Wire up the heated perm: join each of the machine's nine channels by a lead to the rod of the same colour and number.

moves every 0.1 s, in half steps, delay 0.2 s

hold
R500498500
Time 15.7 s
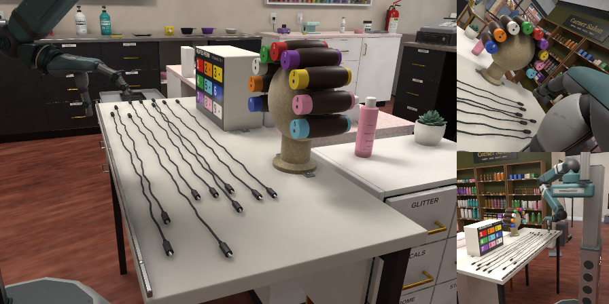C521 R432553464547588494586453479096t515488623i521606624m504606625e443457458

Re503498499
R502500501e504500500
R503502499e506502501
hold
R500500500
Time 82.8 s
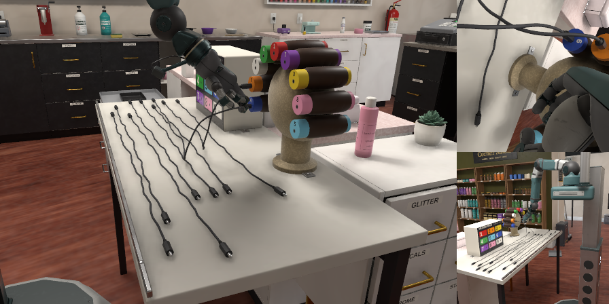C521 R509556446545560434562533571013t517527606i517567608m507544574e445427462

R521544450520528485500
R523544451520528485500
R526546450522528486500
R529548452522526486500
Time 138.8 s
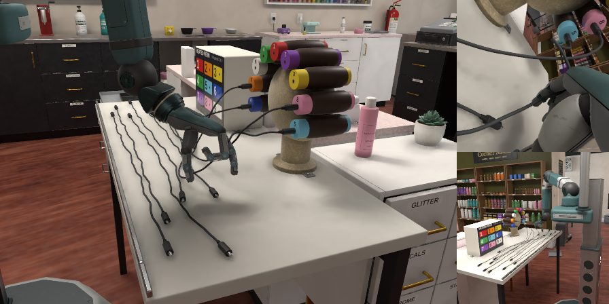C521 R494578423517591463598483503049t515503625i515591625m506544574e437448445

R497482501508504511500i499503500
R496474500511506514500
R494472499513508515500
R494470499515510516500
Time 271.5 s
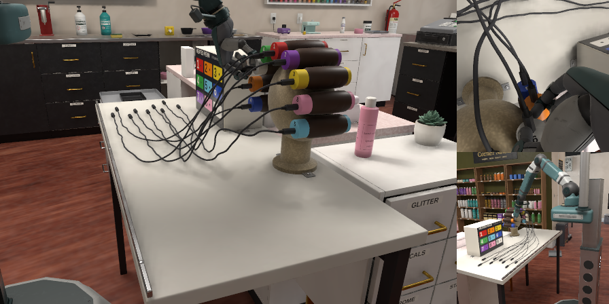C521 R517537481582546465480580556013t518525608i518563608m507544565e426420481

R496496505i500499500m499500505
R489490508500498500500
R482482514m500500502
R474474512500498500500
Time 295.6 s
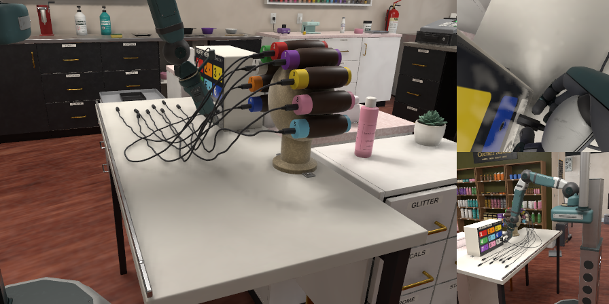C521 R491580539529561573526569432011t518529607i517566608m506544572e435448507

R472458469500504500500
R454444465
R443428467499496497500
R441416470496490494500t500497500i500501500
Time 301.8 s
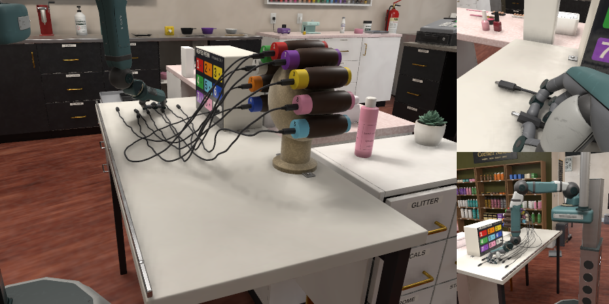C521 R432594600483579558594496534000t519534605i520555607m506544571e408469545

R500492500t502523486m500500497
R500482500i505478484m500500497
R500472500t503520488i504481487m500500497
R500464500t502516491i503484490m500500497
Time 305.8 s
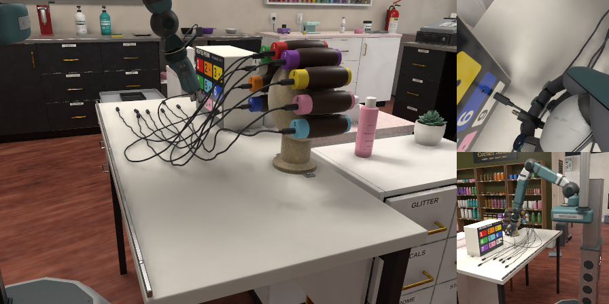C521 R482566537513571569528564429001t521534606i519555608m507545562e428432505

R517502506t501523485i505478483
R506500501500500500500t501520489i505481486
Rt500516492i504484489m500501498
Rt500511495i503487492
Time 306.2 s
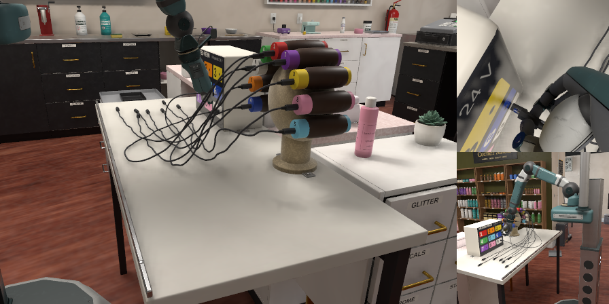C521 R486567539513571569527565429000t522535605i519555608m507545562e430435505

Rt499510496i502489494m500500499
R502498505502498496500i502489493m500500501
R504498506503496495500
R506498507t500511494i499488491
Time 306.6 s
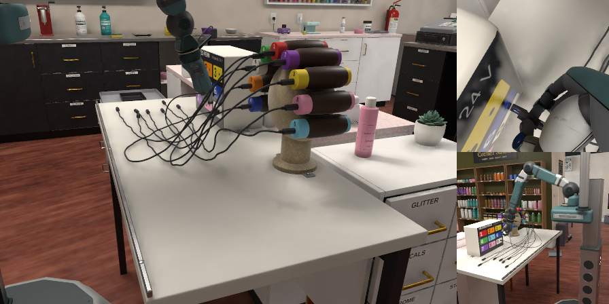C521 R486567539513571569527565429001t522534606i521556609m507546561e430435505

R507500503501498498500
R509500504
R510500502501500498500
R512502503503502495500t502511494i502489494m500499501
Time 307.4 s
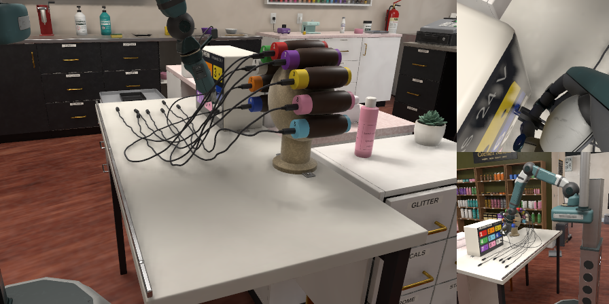C521 R489567540517568571531565431001t521534606i519555608m507545563e430436505

Rt502521488i504481487
R505500503t503523486i505479484
Rt503523485
Ri505478483
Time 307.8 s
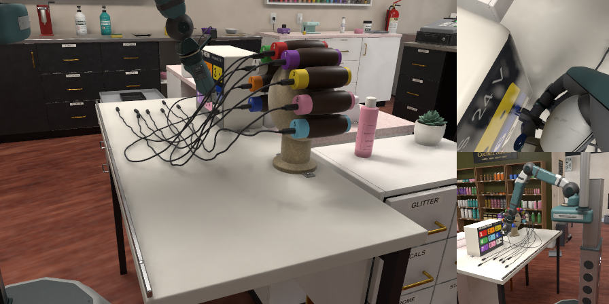C521 R489567540517568571532565431000t520535606i519555608m507545563e430436505

hold
R505500504
R506498505
hold
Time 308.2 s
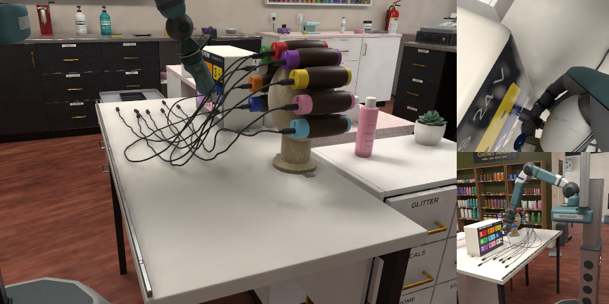C521 R490567540518568571532565431000t520535605i519555608m507545563e430436506

R509498504
R511500505
R511500505
hold
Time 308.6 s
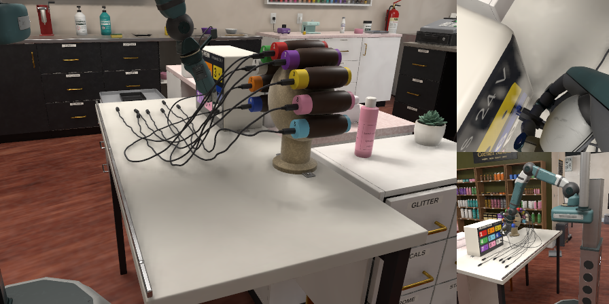C521 R490567541517568571532565431000t520535605i519555608m507545563e431437506

hold
R510498507
R512498508499500502500
R514498509
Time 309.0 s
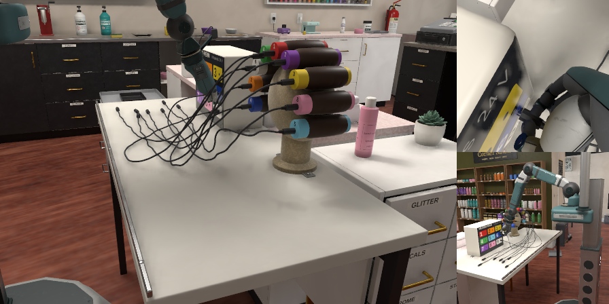C521 R490567541517568571532565431000t520535605i519555608m507545563e431437506

R515498509
R517498510
R514500509
R514498509
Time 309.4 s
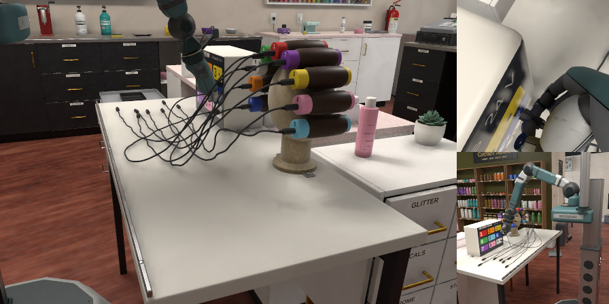C521 R491567541517568571531565430000t520535605i519555608m507545563e431437506

R515498509
hold
R515498509t501522486
hold
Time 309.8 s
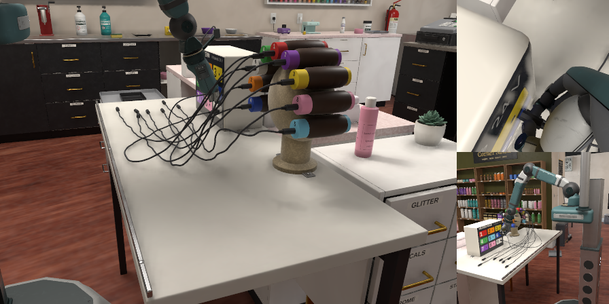C521 R491567541517568571531565430000t520535605i519556608m507545563e431437506

hold
R509500504
R502502501t502517490i504482488
R502502501t500506497i501493497
Rt500499500i500501500
Rt500497500i500502500
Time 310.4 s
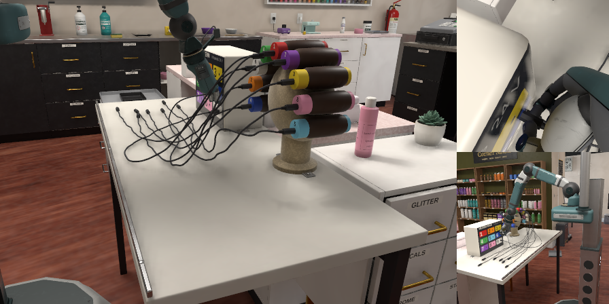C521 R491567541517568571531565430000t519535605i519556608m507545563e431437506

Rt500495499i500504499
Rt499492500i499509499m500499505
Rt498492501m500499506
Rt499498501i499504500m500500506
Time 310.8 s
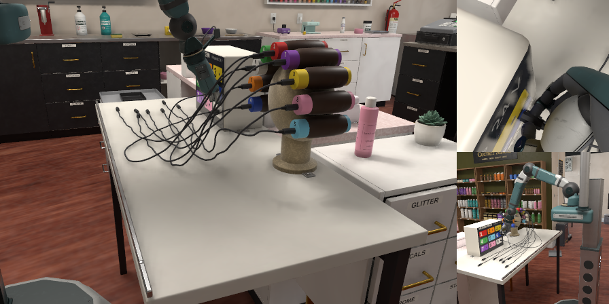C521 R492567541517568571531565430006t519531605i518559608m507545563e431437506

Rt500502501m500500506
R500494496m500500506
R499488488500502500500t500502500
R495478482
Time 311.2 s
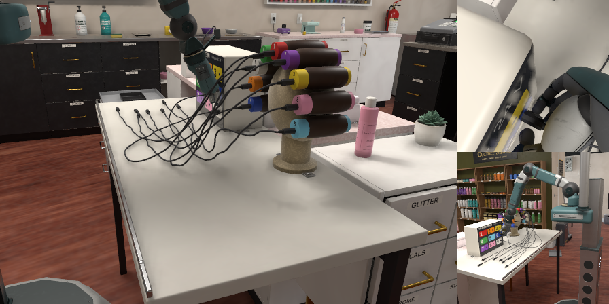C521 R492567541517568571531565430012t518527606i517565608m507544571e431437505

R487470476500504500500
R470456470
R454444465
R443428467498496499500
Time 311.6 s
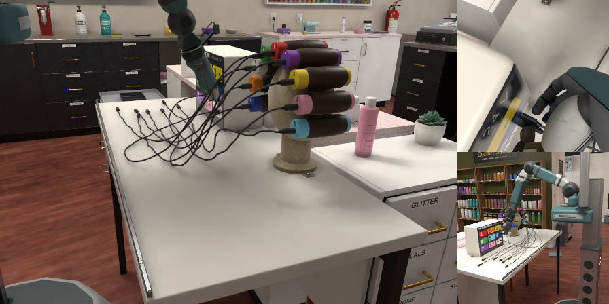C521 R490562537518568571530565430011t518529606i517565608m507544574e428430503

R438418471497490496500t499493500i499506500
R446406479494480495500t498484506i498518507
R455402488493474492500t498481513i498524517
R456414499491468491500t500481517i499516516
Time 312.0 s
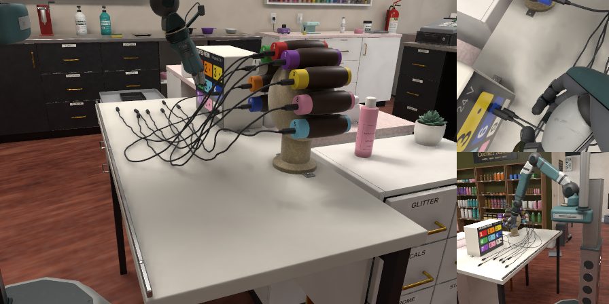C521 R477545530516569570536562431020t517523608i516572610m507544574e416414497

R452438513491464491500i500506508
R448468526491462491500t500495505i500502502
R448492535492462489500t499498501
R447514543493462490500t500499500
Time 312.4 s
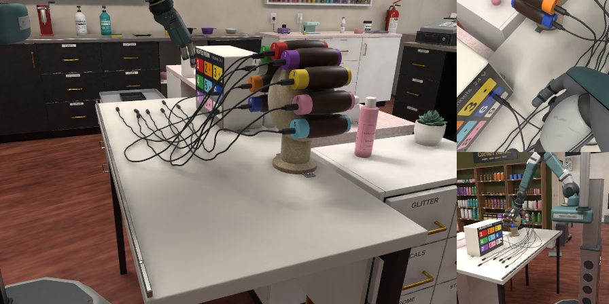C521 R467531532504573568556555438047t517504624i515589625m507544574e403404493

R445526547493462490500t499499500
R444536549493462492500
R445538552493462492500
R445540552495464491500
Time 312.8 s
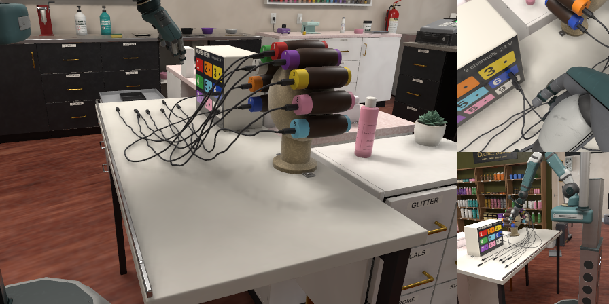C521 R457535539493576564573548451049t516503624i515591625m507544574e402405498

R446540550495464491500
R447540548495462491500
R447538548493462490500
R447538548496462489500
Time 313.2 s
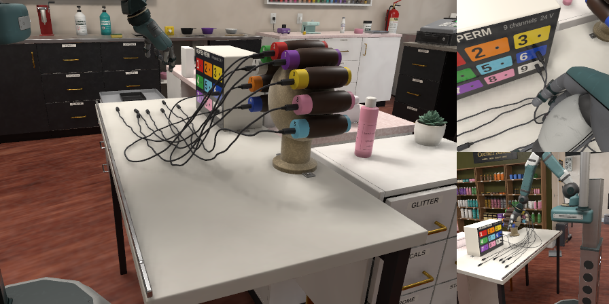C521 R445544550480580556587541473049t515503624i515591625m507544574e404409507

R448540549496464489500
R448540549496464489500
R448540549496462489500
R448540549496462489500
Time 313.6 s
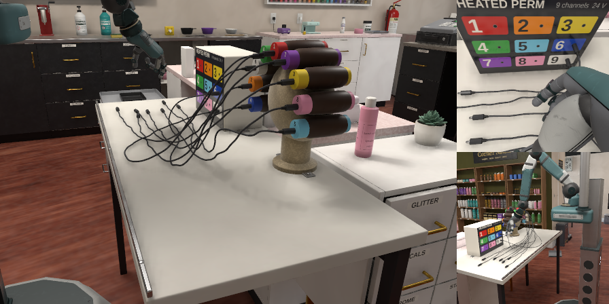C521 R436552558473584548594534493049t515503624i515591625m507544574e405415516

R449540547496464489500
R451540548496464489500
R451542548497464488500
R453546549497464488500
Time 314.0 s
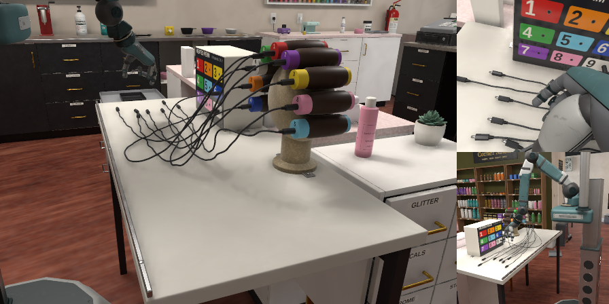C521 R426560567469587537595527517049t515503624i515591625m507544574e403423526

R455550545497466488500
R462554538498472490500
R471554528499480493500
R483548517500488496500
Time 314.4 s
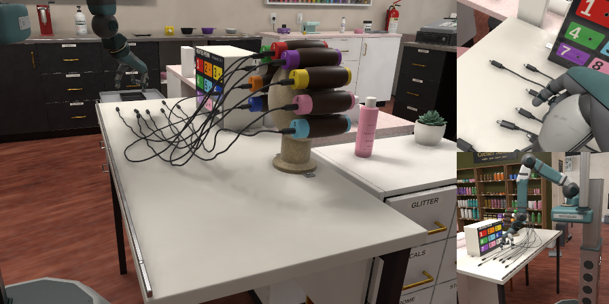C521 R417570576469591527590519540049t515503624i515591625m507544574e401433536

R491536509
R496520503
hold
hold
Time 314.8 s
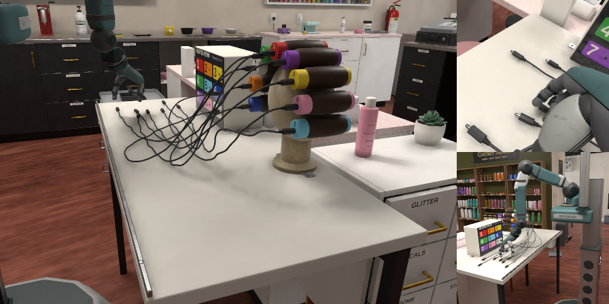C521 R414580579469592524587517546049t515503624i515591625m507544574e401440541

hold
R502510501
R502522501
R502528501
R500530500
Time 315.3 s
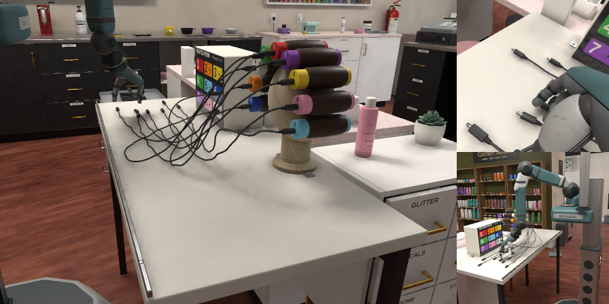C521 R414582579469592524587517546049t515503624i515591625m507544574e401442541

R500524500
R501518498
R499508497500498500500
R494504495
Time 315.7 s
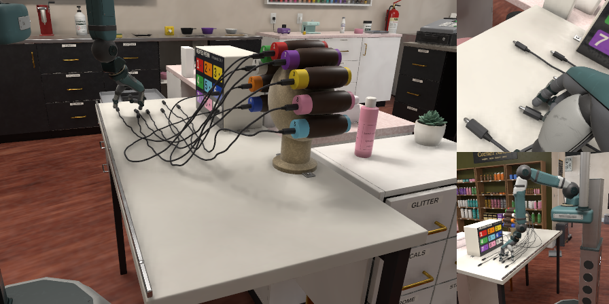C521 R414586580469592524587517546049t515503624i515591625m507544574e402447543

R490500493
R486500491500498500500
R483500490
R480500486500496500500
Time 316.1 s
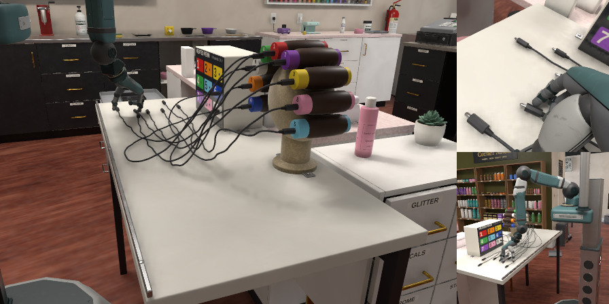C521 R412587578469592524586517547049t515503624i515591625m507544574e402447544

R479498488
R477500487500496500500
R477500487
R480500486500498500500
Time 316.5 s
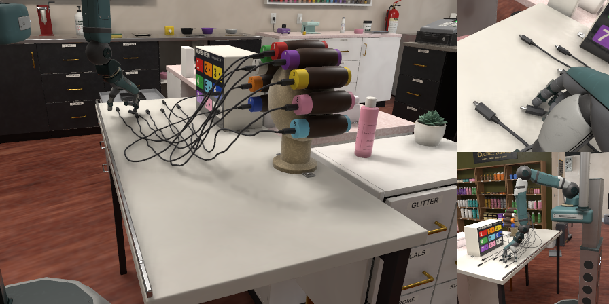C521 R408587576468592523585517549049t515503624i515591625m507544574e400447544

R486498491500498500500
R495494497
R501486503
R507476503
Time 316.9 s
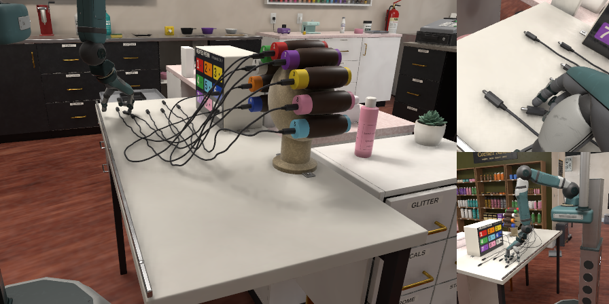C521 R405587574468592523585517550049t515503624i515591625m507544574e399446545

R507462503500502500500
R505456503
R501468503
hold
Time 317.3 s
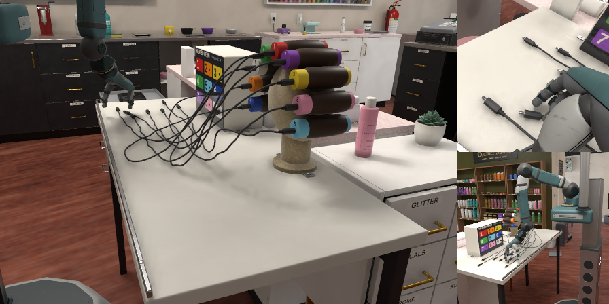C521 R406581575468592523585517550049t515503624i515591625m507544574e398440542

hold
hold
R503482499505502498500t501504496i500492490
R508464497512506497500t501510489i501488483
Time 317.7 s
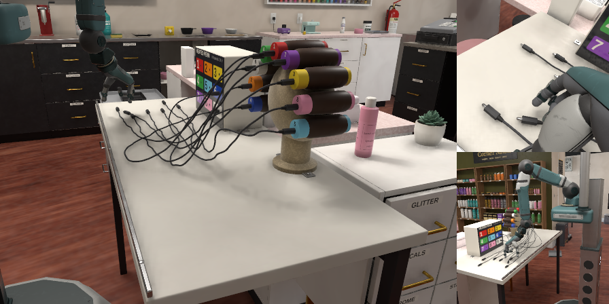C521 R406578575468592523585517550049t515503624i515591625m507544574e398438541

R522454495520512496500t500511483i501489484
R536454493525518494500t500509486i501491491
R554468488528522493500t500509491i501490497
R567488485528526493500t501510497i501493499
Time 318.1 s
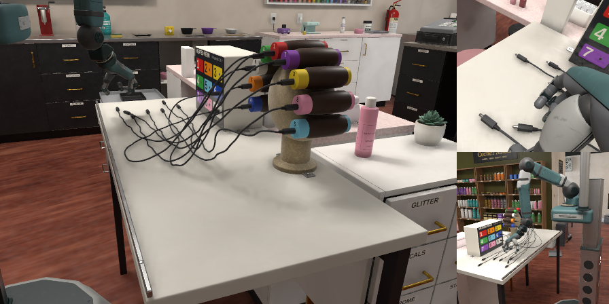C521 R411570574474589536589508545030t516516609i516577608m507544574e399434538

R569526486525524494500t501505499i501495500
R559558488520520494500t500502500i500497500
R537574491511512496500
R520570494505506498500
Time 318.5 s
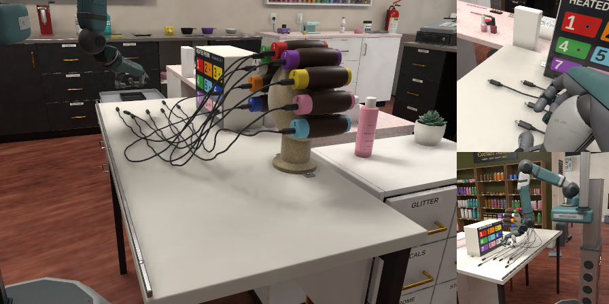C521 R422571573484583553595499531018t517523606i517569608m507544574e409444538

R508556497t500503500i500499500
R504542497t500501499i500498499
R501522498t501505498i501493498m500500498
Rt500501500i500498500m499500500
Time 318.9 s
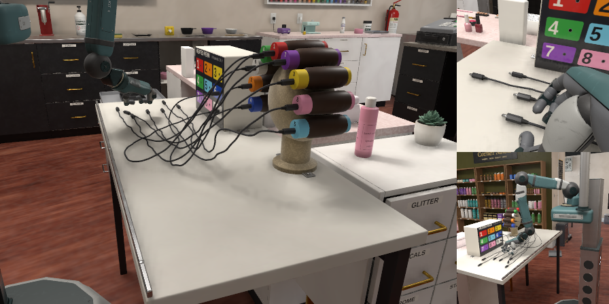C521 R426584572487581557596496527016t516524607i517567608m507544574e413458540

Rt501505499i501496499m500500498
R501500498t500500501i499504501m500500501
R502500501
R506504511
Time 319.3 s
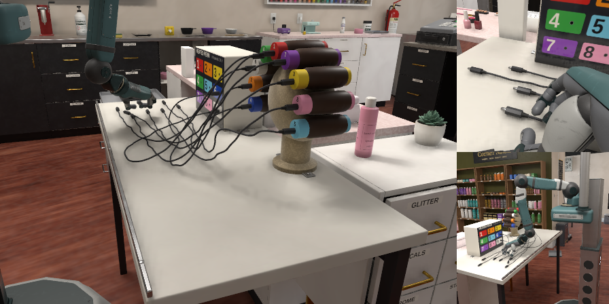C521 R426586572487581557596496527010t517528605i518563607m506544573e413459540

R510508525502500501500m500500501
R515512538504500502500
R519518544504500500500
R514526535
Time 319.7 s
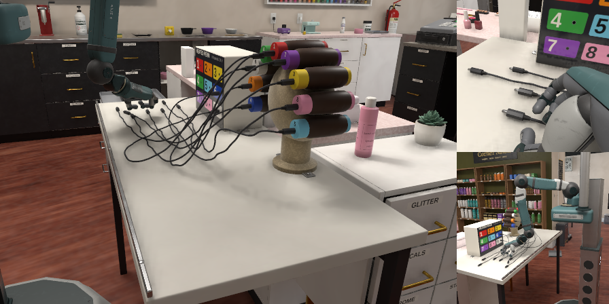C521 R428587575487581557596496527013t517527606i517567607m506544574e412460541

R510530522502500501500
R505528509
R503520504
R501510498
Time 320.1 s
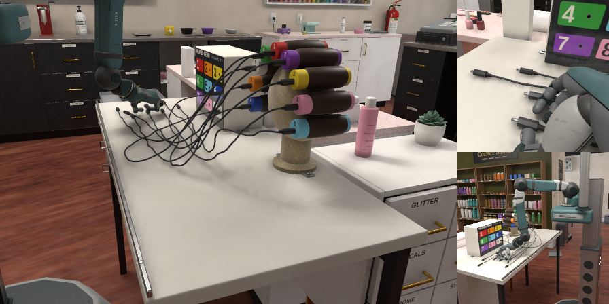C521 R430593582486580559596496527013t517527606i517567607m506544574e412466542

hold
Rt500504501i501495500
Rt499504501
hold
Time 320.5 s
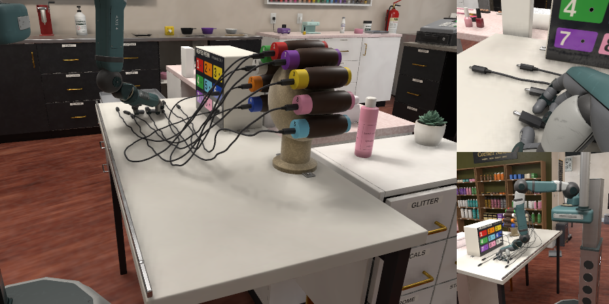C521 R430594582486580559596496527013t518527605i517567608m506544574e412467542

Ri500495500
Rt498502500i500495500
Rt498498500i500495500
Ri500495500
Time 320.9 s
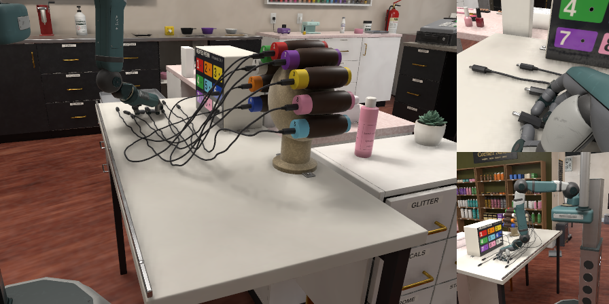C521 R430594582486580559596496527007t519531606i518561608m506544574e412467542

Ri500495500
Ri501495500
Ri500500501
Rt499509497i501493495m500500499
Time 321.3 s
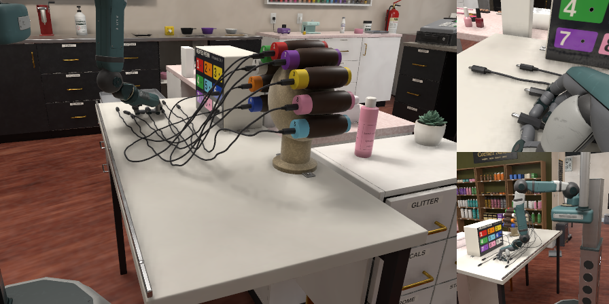C521 R431594582486580559596496527005t519529605i519555608m506544574e412467542

Rt500518493i503485489m500500497
Rt502524488i505480484
Rt501522488m500500497
R500500500t501523486i505478484m500500497
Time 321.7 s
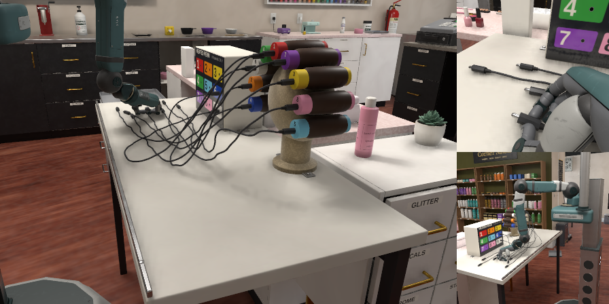C521 R430594582486580559596496527001t519533605i519554607m507544572e412467542

R500496500m500500497
R502488501m500500497
R500476500t501520487i505478484m500500497
R500468500t500517490i504481487m500500497
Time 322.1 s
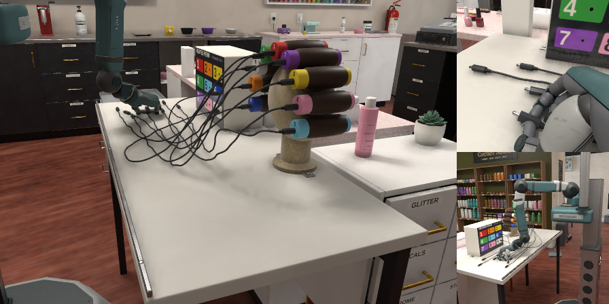C521 R430594582486580559596496527000t519534606i519555608m507544568e412466542

R500462500t500513492i503484490m500500497
R500464500t500509495i503487493m500500497
R500470500t500509494m500500497
R498482499i503487492m500501498
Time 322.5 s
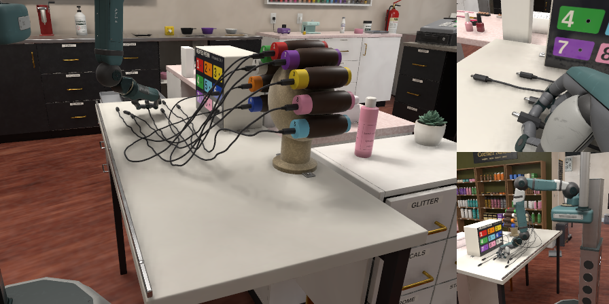C521 R431586582486580559596496527000t519534606i519555608m507544564e412459541

R499490502
hold
hold
hold
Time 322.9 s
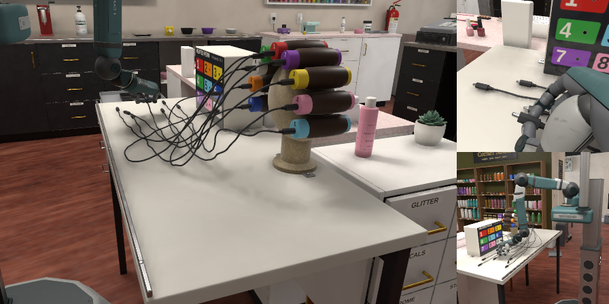C521 R430583582486580559596496527001t519534606i519555609m507545562e411457541

R504486491500504504500
R506470483500510509500
R511452472501516516500
R512440464501522521500
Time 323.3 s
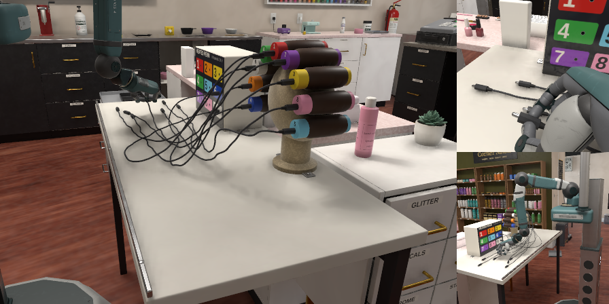C521 R431581580486579560597499524001t519534606i519555609m507545562e411453539

R515430458502526523500t500510494i503485491
R516428457502528523500
R520434457502530523500t501513492i504483489
R525444456502530523500t501516490i504481486
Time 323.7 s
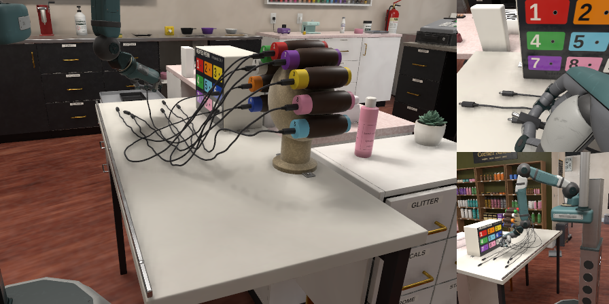C521 R434567573485575564599514507001t519534606i519555609m507545562e411437532

R530454454503532521500t501518488i504480484
R535462454501532521500t501514491i504483488
R539472454501532521500t500510494i503486492m500501499
R542480453502532519500m500501500
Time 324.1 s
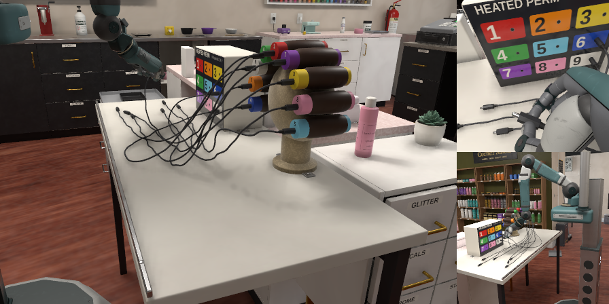C521 R439557564488572569595530486001t519534606i519555608m507545562e411425522

R546488453503534517500t500509494i503487492
R549492452503534517500
R551494453503534517500
R551494453503534517500
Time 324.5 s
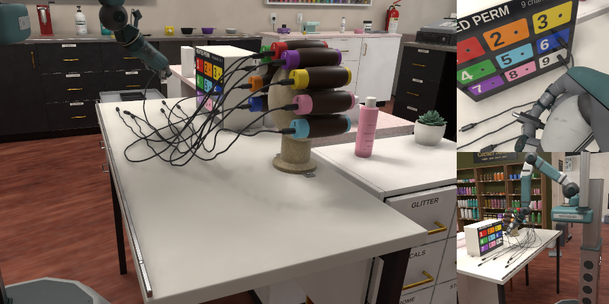C521 R449554553496568573582544463001t519534606i519555609m507546562e413421515

R551496453503534517500
R552496451504534515500
R553494452504534515500
R553494452504534515500
